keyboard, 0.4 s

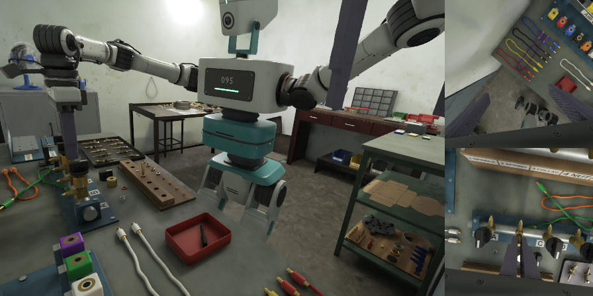R -362 225 538, 0 100 0, -66 0 75, 6. L 207 20 279, 0 100 0, -100 0 0, 128. Base. Camera 1195, 2 32 95, 100 -8 0

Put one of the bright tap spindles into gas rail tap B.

R> f10 z18
